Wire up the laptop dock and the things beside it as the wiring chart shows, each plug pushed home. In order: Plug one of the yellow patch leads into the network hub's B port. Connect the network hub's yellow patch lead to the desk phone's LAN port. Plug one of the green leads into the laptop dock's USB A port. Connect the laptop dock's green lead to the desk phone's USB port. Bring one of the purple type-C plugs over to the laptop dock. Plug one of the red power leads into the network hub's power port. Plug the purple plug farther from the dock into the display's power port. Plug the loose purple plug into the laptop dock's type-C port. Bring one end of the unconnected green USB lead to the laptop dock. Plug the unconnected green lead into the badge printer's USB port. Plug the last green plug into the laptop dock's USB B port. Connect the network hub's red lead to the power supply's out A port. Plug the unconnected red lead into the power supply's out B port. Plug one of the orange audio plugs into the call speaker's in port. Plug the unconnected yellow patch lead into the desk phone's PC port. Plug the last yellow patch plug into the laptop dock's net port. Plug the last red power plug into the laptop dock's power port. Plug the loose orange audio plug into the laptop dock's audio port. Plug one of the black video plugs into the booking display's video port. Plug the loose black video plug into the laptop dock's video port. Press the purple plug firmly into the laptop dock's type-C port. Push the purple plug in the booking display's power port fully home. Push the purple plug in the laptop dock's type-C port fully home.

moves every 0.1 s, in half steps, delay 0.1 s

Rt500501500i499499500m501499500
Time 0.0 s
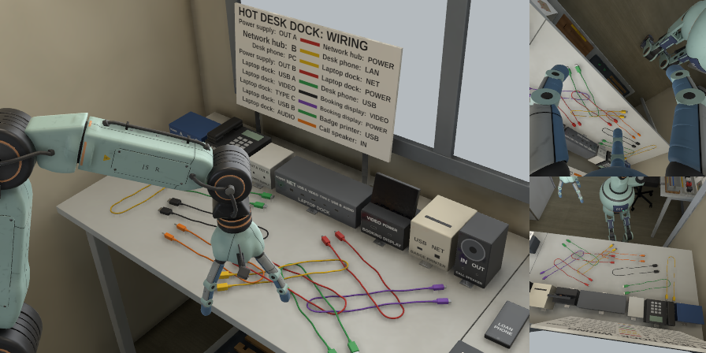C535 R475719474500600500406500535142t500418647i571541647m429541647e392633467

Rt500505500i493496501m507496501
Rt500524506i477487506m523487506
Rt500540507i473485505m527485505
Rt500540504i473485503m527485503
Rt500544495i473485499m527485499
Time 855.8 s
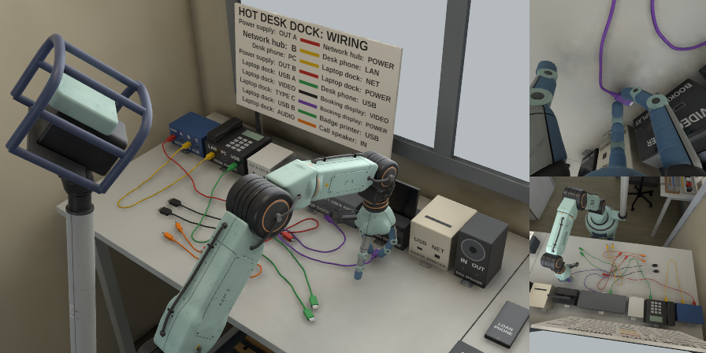C535 R549785565500600501552499585063t500411643i513508648m487508647e484701510

Rt500534506i493500498m508498497
Rt500526501i490495496m508497496
Rt500520496i487489493m508497495
Rt500516495i485486491
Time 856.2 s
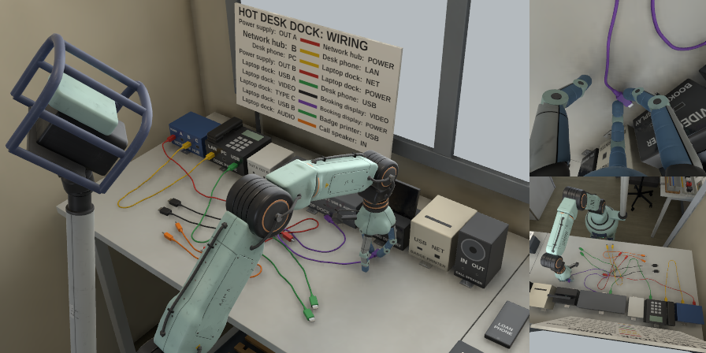C535 R549785565500600501552499585036t500451651i513509648m488506647e484701510

Ri484486489
hold
hold
hold
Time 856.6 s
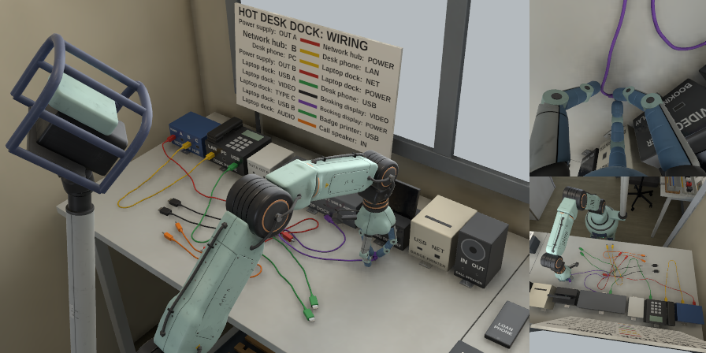C535 R549785565500600501552499585018t500464646i503496641m492505644e484701510

Ri510511507m495501503
Rt500502500
Rt500515500
Rt500514500
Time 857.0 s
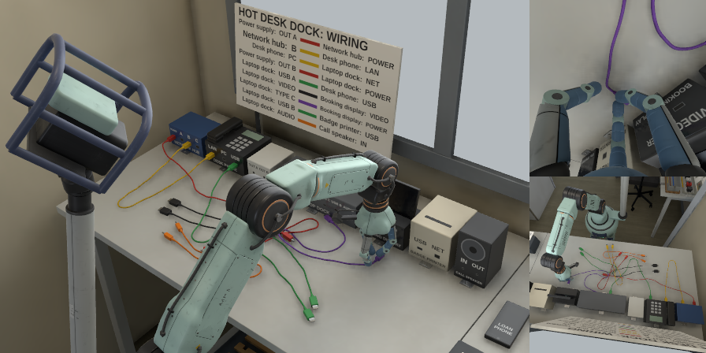C535 R549785565500600501552499585020t500466646i508503645m490506646e484701510

hold
hold
hold
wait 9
Rt500488500i506504500m495503500
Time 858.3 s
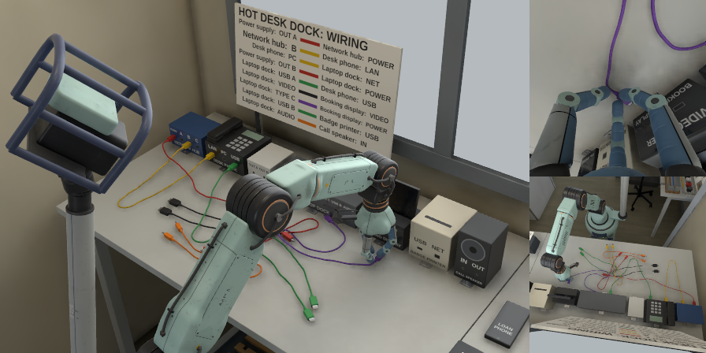C535 R549785565500600501552499585014t500479646i510505646m489507646e484701510

Rt500471501
Rt500466501
Rt500471499
Rt500484499
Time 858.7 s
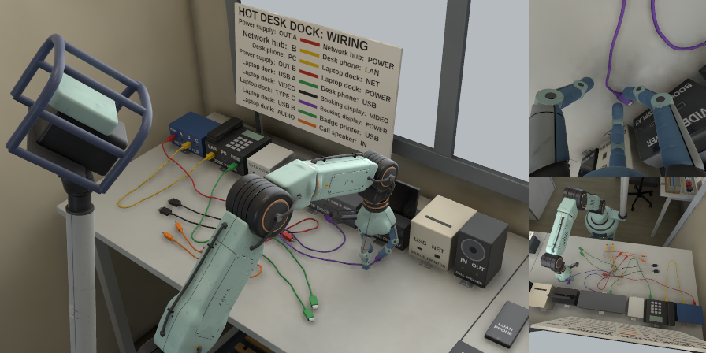C535 R549785565500600501552499585043t500448648i516509646m484509646e484701510

hold
hold
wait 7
R502502499499504498500
R503504501499508498500
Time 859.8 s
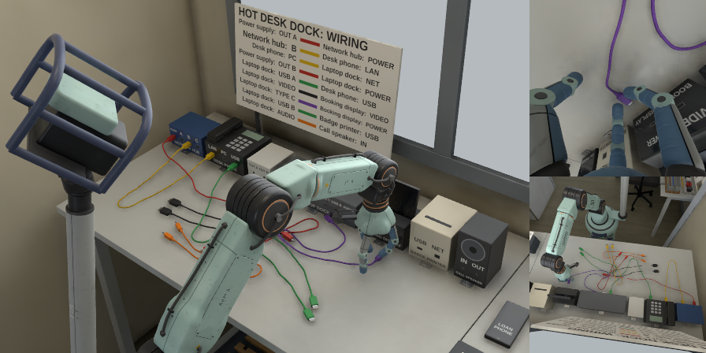C535 R549785565500600501552499585051t500437647i516509646m484509647e484701510

R504506502500512500500
R505508501500514500500
R507510500500514500500
R505510501500516500500
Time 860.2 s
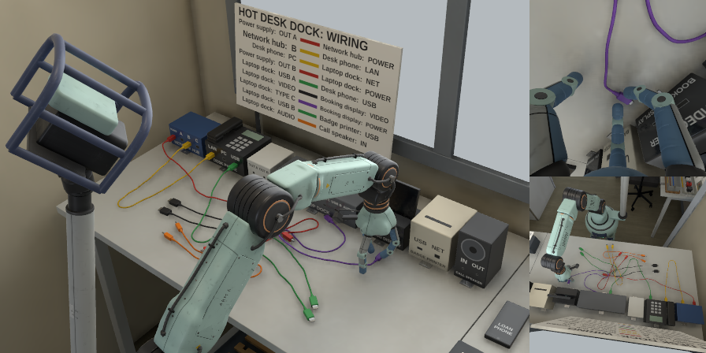C535 R550786565501600501559499581051t500437647i516509646m484509647e484702511

R504508502500512500500
R503506501
hold
R500504500
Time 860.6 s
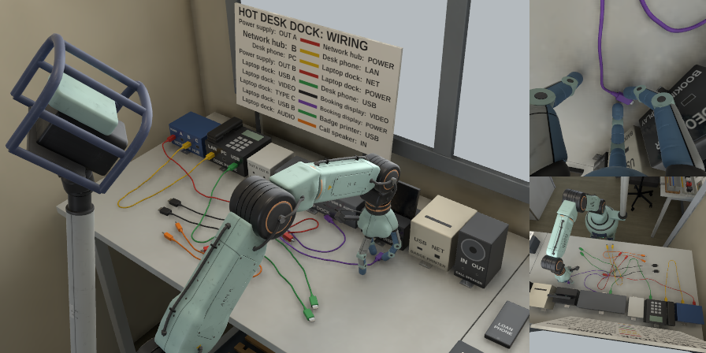C535 R551788565501600501565499576051t500437647i516509646m484509647e485703511

hold
R500504500
hold
R500504500
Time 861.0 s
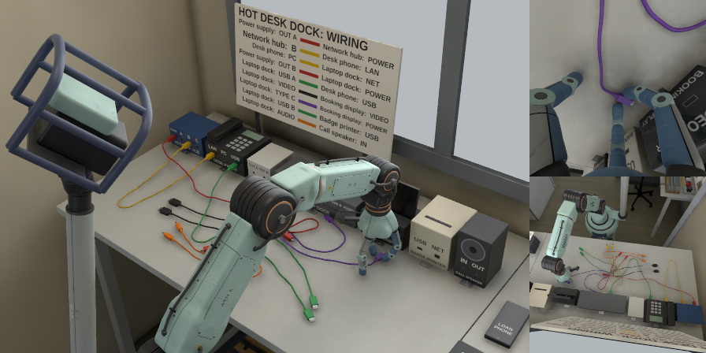C535 R551789565501600501565499576051t500437647i516509646m484509647e486703511

hold
R500500500i501501501
Rt500499499m499500500
Rt500499500
hold
Ri502502501
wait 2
Ri502502501
R501498502
Ri502502501m501500500
Ri501500500
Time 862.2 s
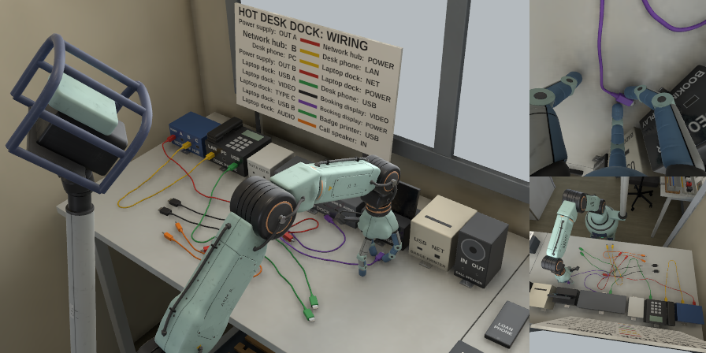C535 R551789565501600501565499576053t500436647i517511647m483509646e486703511

Ri499499500
hold
Ri495497499m505497500
Ri493495499
hold
Ri495497500
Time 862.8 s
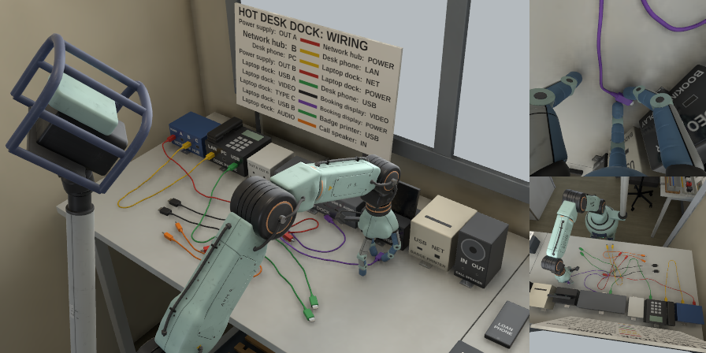C535 R551789565501600501565499576048t500436647i514508647m487508647e486703512

Ri493497499m503499500
Ri491497498m505499499
Ri489497497m506499499
Ri489497495m508500497
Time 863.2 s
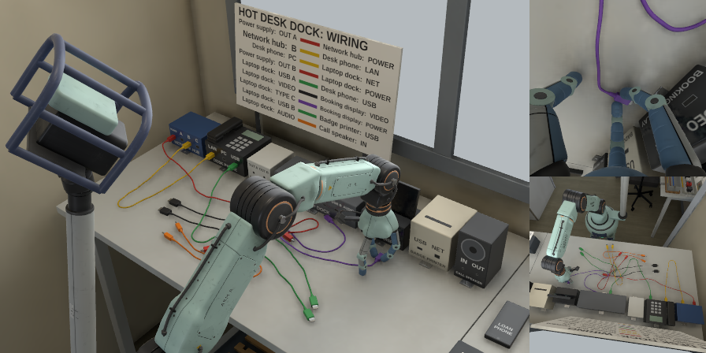C535 R551788565501600501565499576045t500436647i511506648m486506648e486703512

Ri489498494m510500496
hold
hold
Rt500508500i500501499m503500499
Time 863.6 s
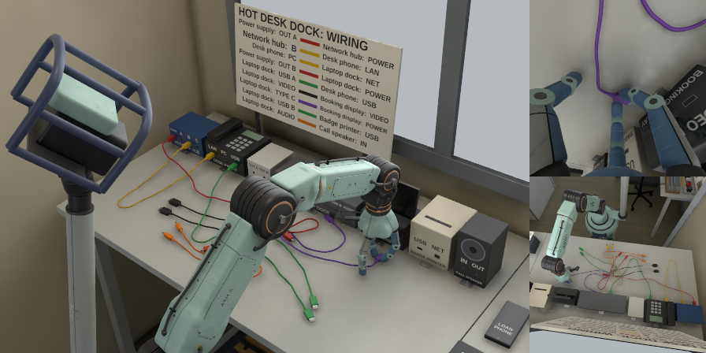C535 R551788565501600501565499576044t500436647i510505647m486506648e486703511

Rt500532500i500502499m504501498
Rt500534500i499502498m506501497
Rt500525499i496501498m507501496
Ri493500497m508500496
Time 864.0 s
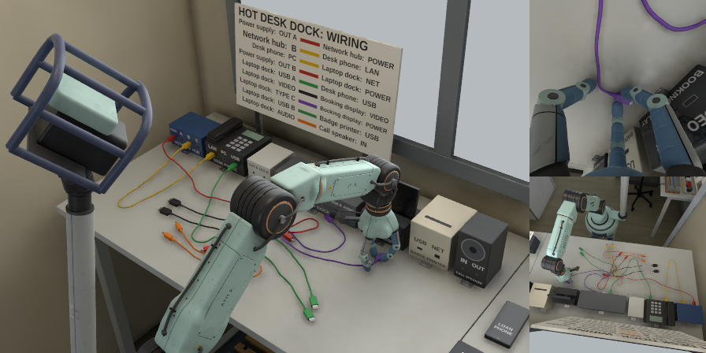C535 R551789565501600501565499576029t500462648i513507647m487508647e486703512

Rt500509499i490497497m508496496
Rt500506499i488495497m507493497
Rt500504499i486493496m507490497
hold
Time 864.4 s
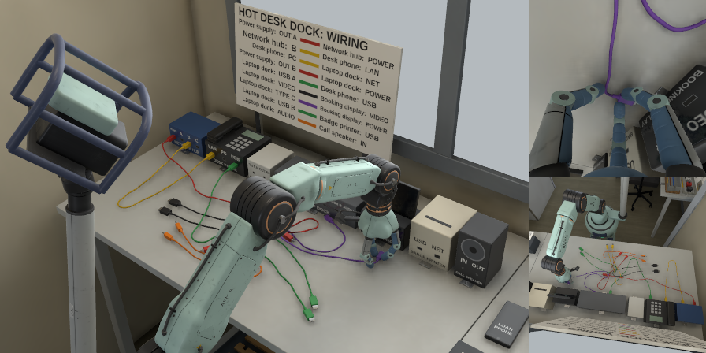C535 R551788565501600501565499576023t500470648i512508647m488510647e486703512

hold
hold
hold
R500504500
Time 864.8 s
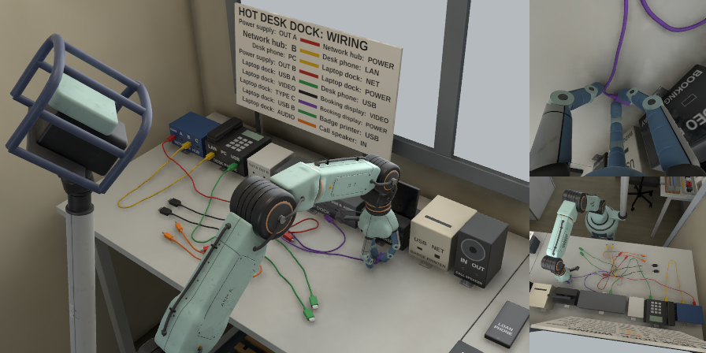C535 R551788565501600501565499576022t500468648i509504648m485505648e486703511

hold
Ri502503499m505503499
Ri504504498m508504498
Rt500513499i507507498m511505496
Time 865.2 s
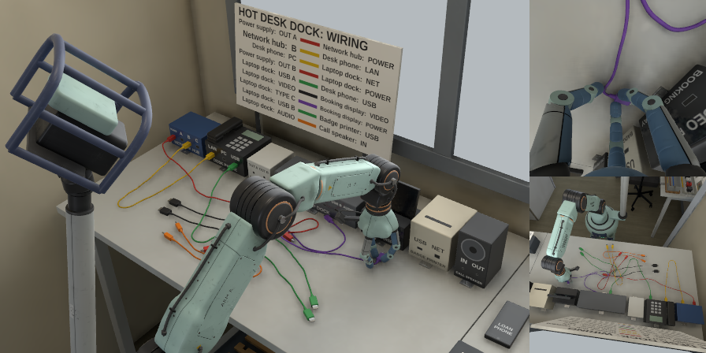C535 R551788565501600501565499576022t500468648i509504647m485506648e486703511

Ri503504497m511502495
Ri497501498m509496495
Rt500512497i490496499m505489496
Rt500514495i488495501m500483497
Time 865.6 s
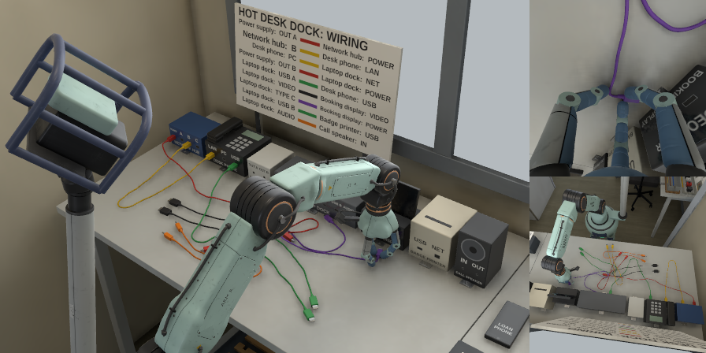C535 R551788565501600501565499576022t500477648i517510646m492514645e486703512

Rt500510496i489494500m497480497
Rt500498500i496496500m495498502
Rt500494502i501499500m496506503
Rt500495502i504501500m498509503
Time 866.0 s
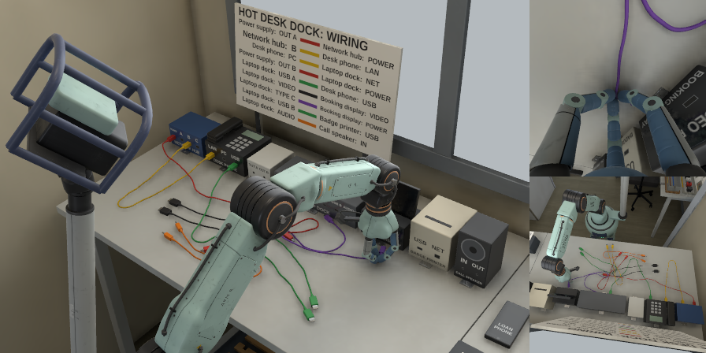C535 R551789565501600501565499576005t500486645i506505647m490497644e486703512

Rm499506502
hold
Rt500499500
Rm500501500
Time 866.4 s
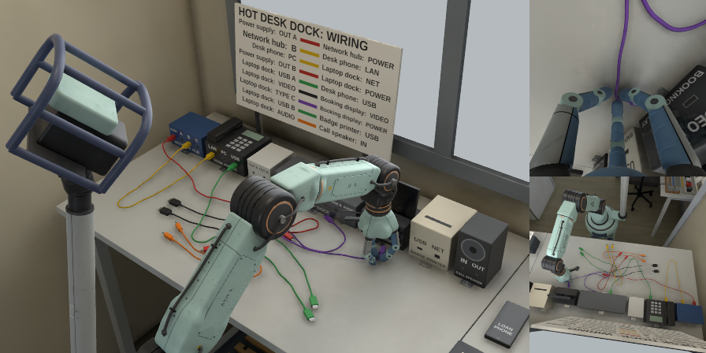C535 R551789565501600501565499576012t500481647i510506647m489506647e486703512

Rt500483500i512507500m488508500
Ri512507499
Ri513508500m486508500
Rt500493499i512507500m490506500
Rt500498500
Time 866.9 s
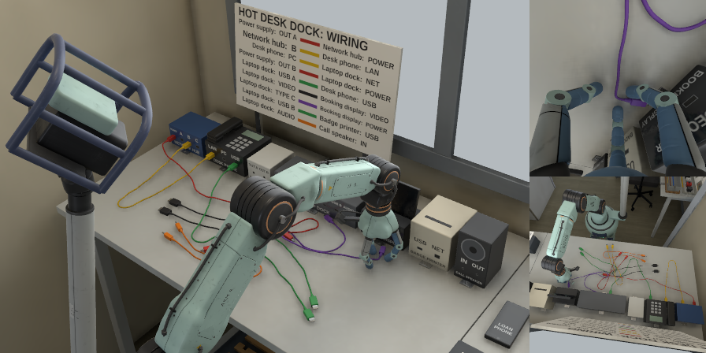C535 R551789565501600501565499576040t500466647i521512646m477513647e486703512

hold
Rt500501500
hold
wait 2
R500496500
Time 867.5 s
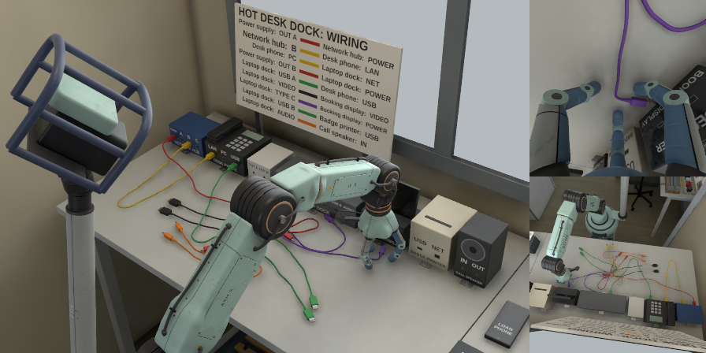C535 R551789565501600501565499576053t500464646i529517646m471517647e486703512

R500490500
R501484502
R504478502
R506478506
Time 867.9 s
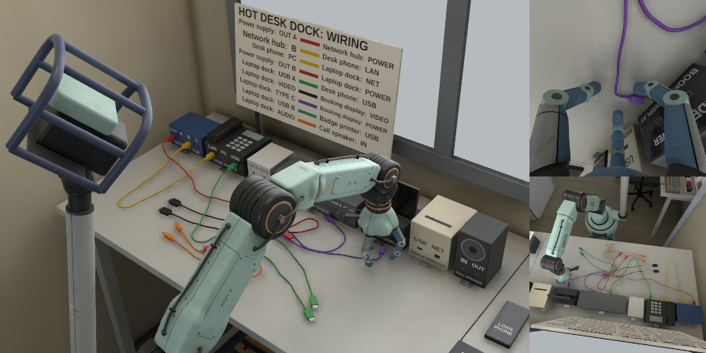C535 R551786565501600501565499576053t500464646i529517646m471517647e485703511

R506482506
R503488505
R502492503
hold
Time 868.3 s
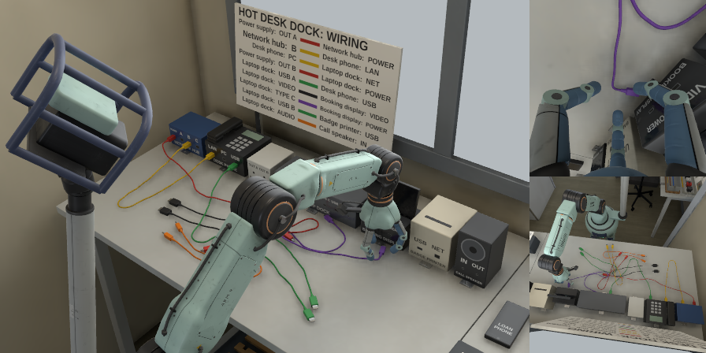C535 R552782567501600501565499576053t500464646i529517646m471517647e486703512

hold
hold
Rt500520501
Rt500525497
Rt500534485
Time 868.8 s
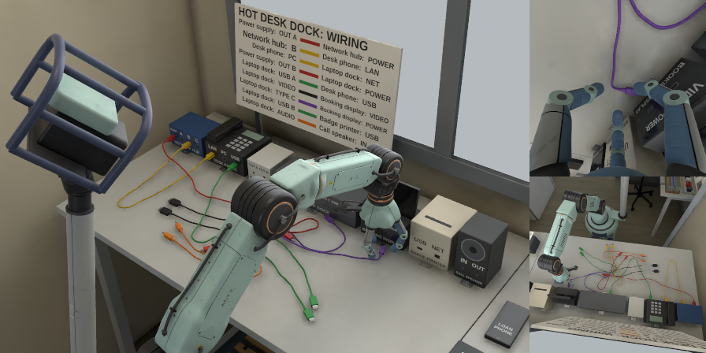C535 R552782567501600501565499576046t500475648i529517646m471517647e486704512

Rt500536472
Rt500531473
Rt500523477
Rt500515483
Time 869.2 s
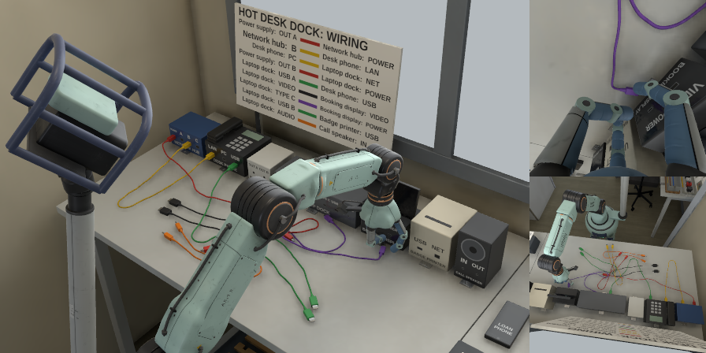C535 R552782567501600501565499576041t500518619i529517646m471517647e486704512

Rt500507486
Rt500502492
Rt500500495
hold
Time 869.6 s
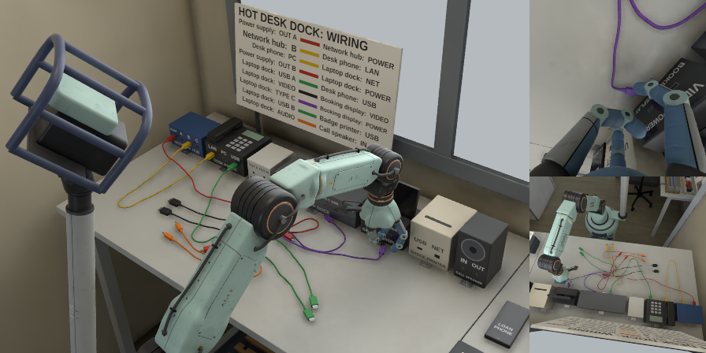C535 R552782567501600501565499576048t500528602i529517646m471517647e486704512

hold
Ri491495500m509495500
Ri487493500m512492500
hold
Rt500500501i494496500m506496500
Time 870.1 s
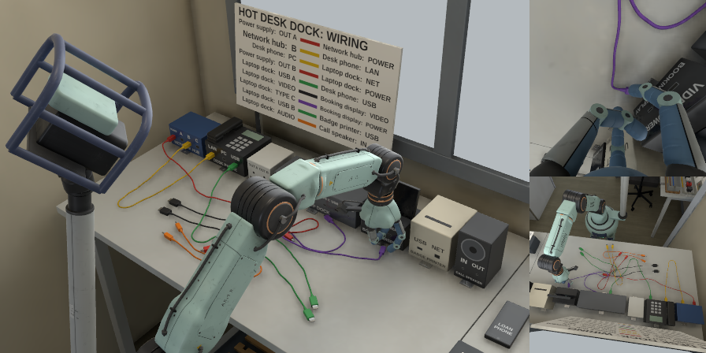C535 R552782567501600501565499576034t500528601i521512647m479512647e486704512

hold
Rt500500501
Rt500500501
hold
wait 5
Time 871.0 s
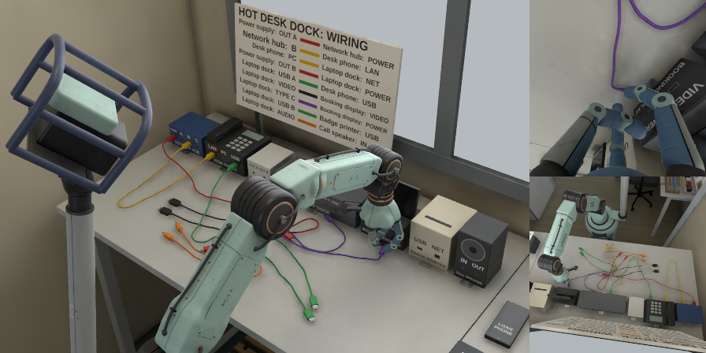C535 R552782567501600501565499576028t500528602i517510646m483509647e486704512

hold
R501502502
R503504505
R502508508502492499500
R503510510503484498500
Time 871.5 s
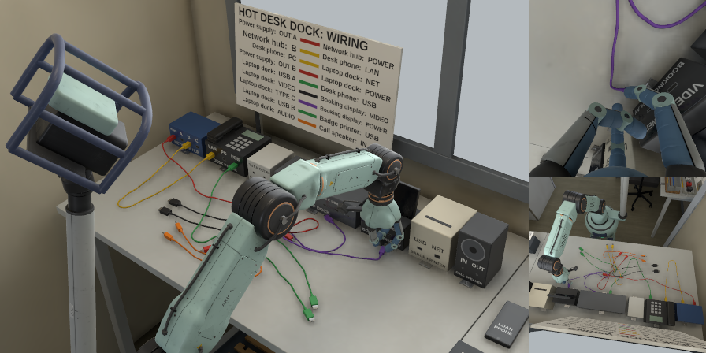C535 R553783567501600501564499577028t500528602i517510646m483509647e486704512

R504510507505482497500
R504510507505480497500
R504510507503482498500
R503510505503488498500
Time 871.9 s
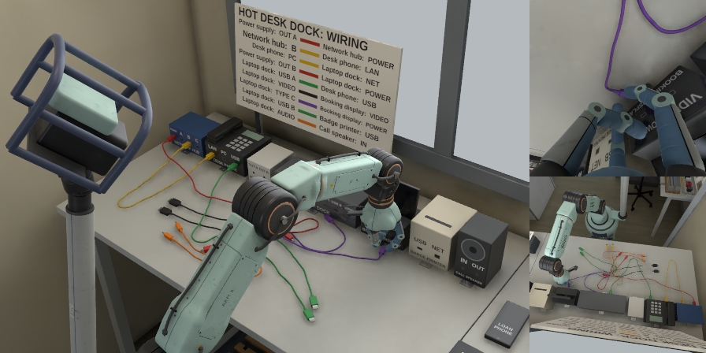C535 R553785569503600504553495585028t500528602i517510646m483509647e486704512

R502508503502494499500
R499504503
hold
R500502500
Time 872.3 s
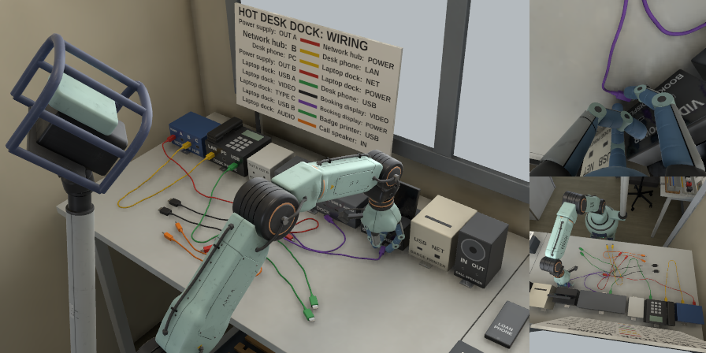C535 R554787570503600505549494587028t500528602i517510646m483509647e487705513

hold
hold
hold
R500500500500498500500
R500500500500494500500
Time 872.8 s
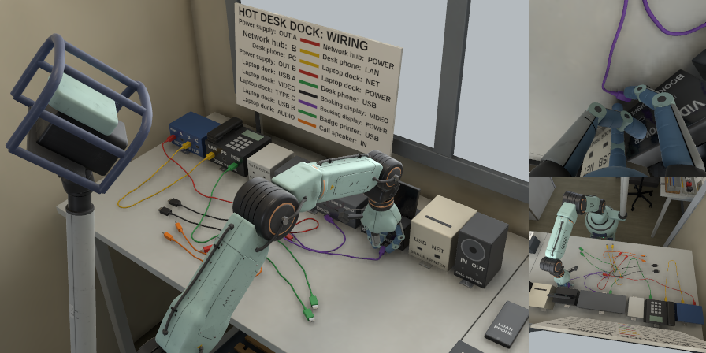C535 R554787570503600505549494587028t500528603i517510646m483509647e487705513

R500502500500488500500
R500504500500486500500
R502504499498486501500
R502504499
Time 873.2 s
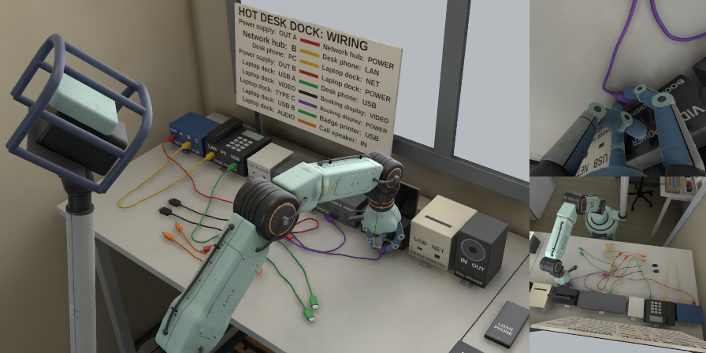C535 R554787570502600506541494591028t500528602i517510646m483509647e487705513

R500504500
R498504501
R500504500
R500504500
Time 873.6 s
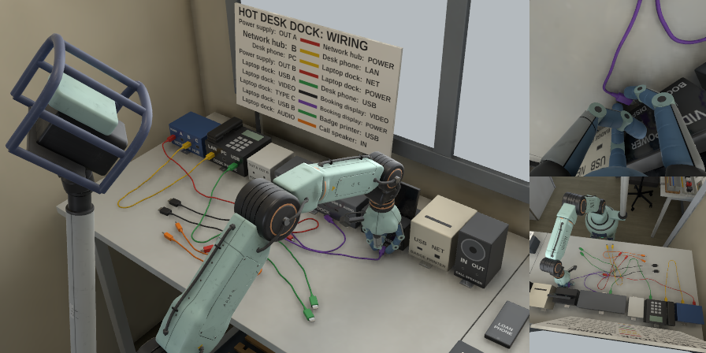C535 R554788570502600505539495592028t500528602i517510646m483509647e487706513

R500504500
R500504500
R500504500
R500500500
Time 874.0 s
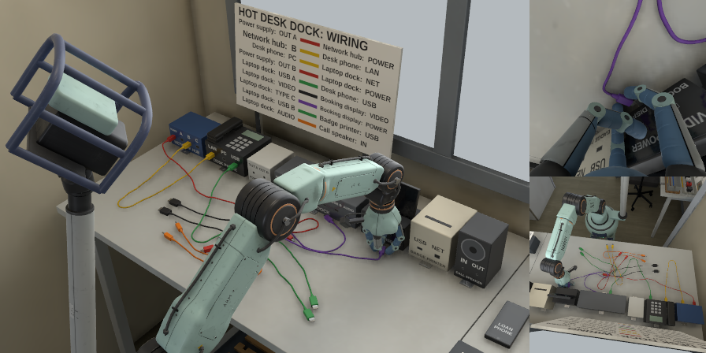C535 R554789570502600505539494592028t500528602i517510646m483509647e488706513

Rm500501500
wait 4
Rm500499500
R502498499
hold
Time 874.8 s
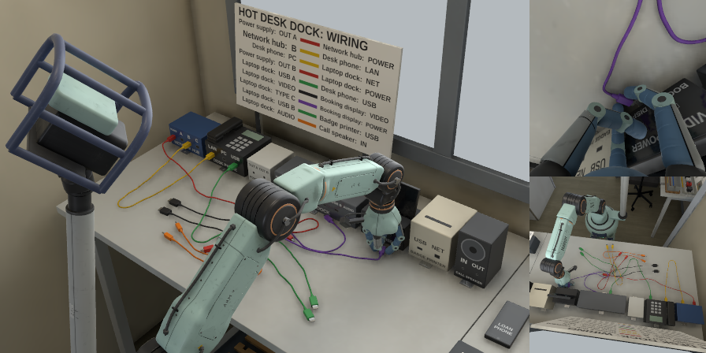C535 R554789570502600505539495592028t500528602i517510646m484510647e488706513

hold
hold
Rm500501500
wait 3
Ri493496500m505497500
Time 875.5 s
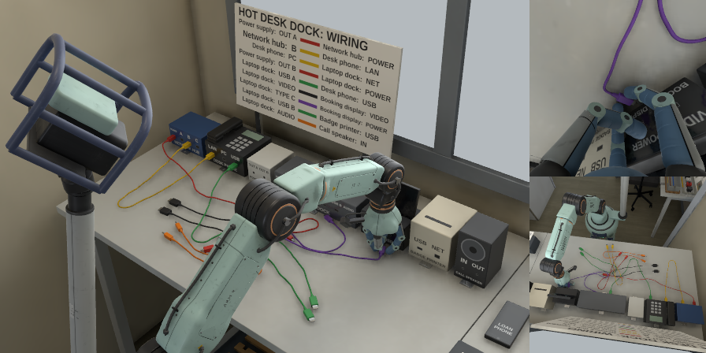C535 R554789570502600505539495592028t500528602i517510646m484510647e488706513

hold
hold
Ri496498499m503498499
Ri494498498m505498498
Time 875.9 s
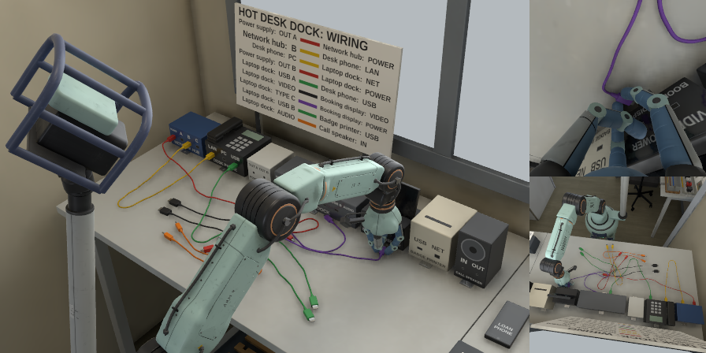C535 R554789570502600505539495592022t500528602i512506647m486507647e488706513

R500502500i492497498m507498498
Ri491497497m508498497
Ri490498496m510498496
Ri489499495m511499496
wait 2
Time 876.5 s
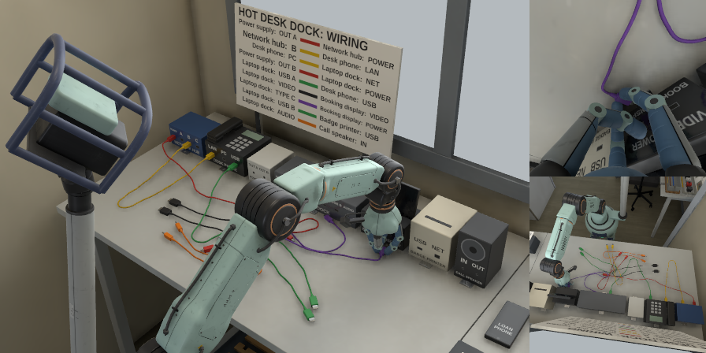C535 R554789570502600505539494592021t500528602i511505647m487506647e488706513

R499498498
R495494496
R489488490
R484482484
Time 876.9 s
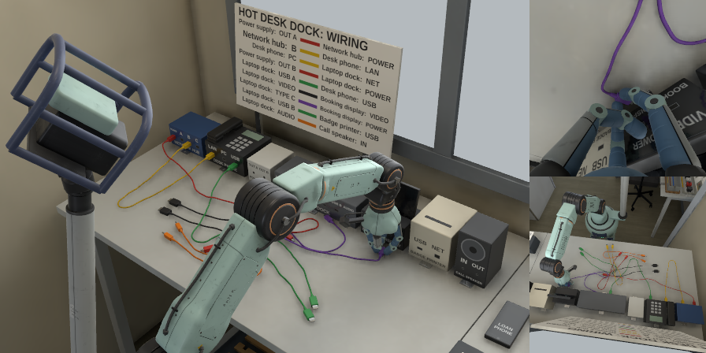C535 R553788569502600505539495592021t500528602i511505647m487507648e487705513

R479480480500504500500
R476484479500510500500
R475486477500516500500
R474488476500520500500
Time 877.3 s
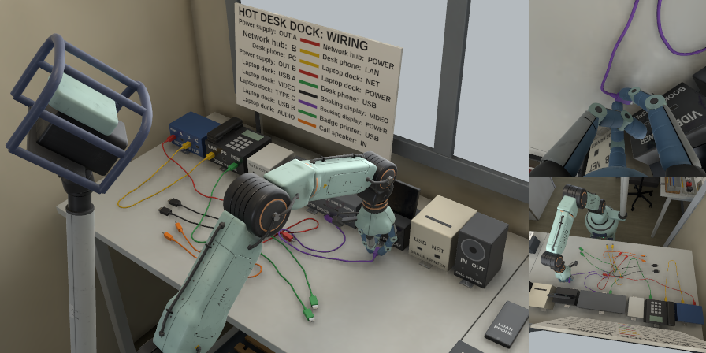C535 R548784565503600505544494590021t500528602i511505647m487507648e483699509

R474490476500522500500
R474492476500524500500
R474494476499526503500
R477496476499526503500
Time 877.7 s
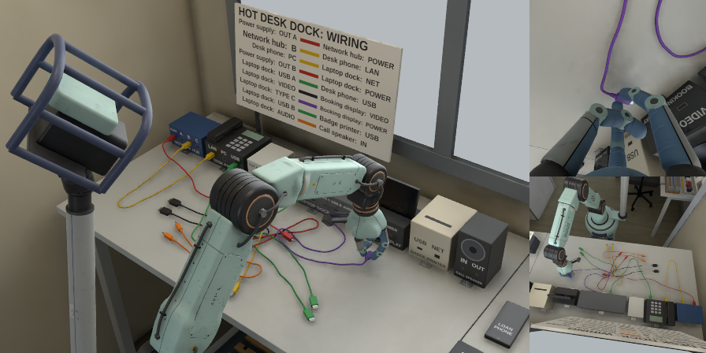C535 R543782559504600505559494580021t500528603i511505647m487507648e477693505

R478498478500526500500
R475498477500528500500
R475498477498528501500
R477498476498528501500
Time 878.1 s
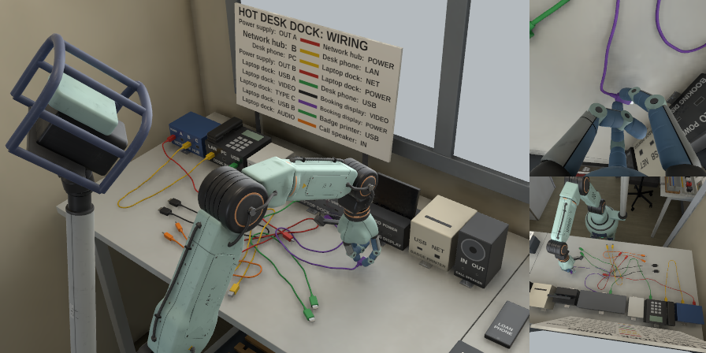C535 R537782554504600504575494566021t500528602i511505647m487507648e473689501

R477498476500530500500
R475498477500530500500
R476500479500528500500
R478500478500528500500
